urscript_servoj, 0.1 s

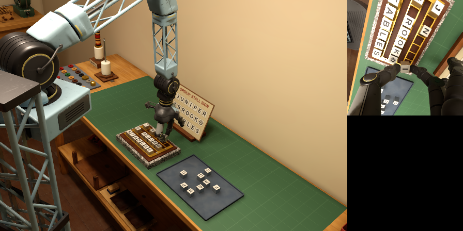R joints 19 63 1 111 3 4 -20, 600 -176 104, 4 0 -100, 100 -4 4, 20, tips 0 -23 176, 30 110 168, 0 21 178, -30 110 168. Torso joints 857. Camera -579 -743 1094, 76 34 -56, 44 -90 5
servoj([0.3350, 1.0997, 0.0143, 1.9340, 0.0566, 0.0705, -0.3408])
rq_move(221)
set_thumb([0.000, -0.023, 0.176])
set_index([0.030, 0.110, 0.168])
set_middle([0.000, 0.021, 0.178])
set_ring([-0.030, 0.110, 0.168])
set_torso([0.857])

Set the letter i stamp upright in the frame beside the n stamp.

servoj([0.2136, 1.1120, -0.0199, 1.8942, 0.2217, 0.0966, -0.1536])
rq_move(245)
set_thumb([0.000, -0.020, 0.175])
set_middle([0.000, 0.016, 0.177])
